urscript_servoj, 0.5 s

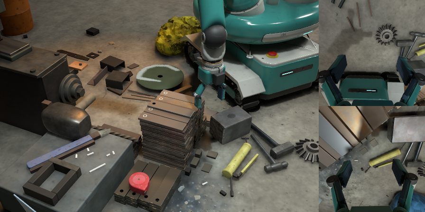R joints 41 38 108 -38 25 -14, 382 -465 229, 0 0 -100, -11 99 0, 80. L joints -23 70 64 -23 56 37, 571 -38 285, 0 0 -100, 0 -100 0, 96. Torso joints 16. Camera 1208 -979 929, -74 30 -60, 39 92 -3
servoj([0.7112, 0.6708, 1.8813, -0.6600, 0.4364, -0.2396]) # right
rq_move(43) # right
servoj([-0.3987, 1.2299, 1.1211, -0.3935, 0.9689, 0.6524]) # left
rq_move(0) # left
set_torso([0.016])

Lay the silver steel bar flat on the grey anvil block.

servoj([0.8726, 0.5943, 1.8302, -0.4855, 0.4956, -0.9106]) # right
rq_move(97) # right
servoj([-0.3987, 1.2296, 1.1220, -0.3938, 0.9679, 0.6528]) # left
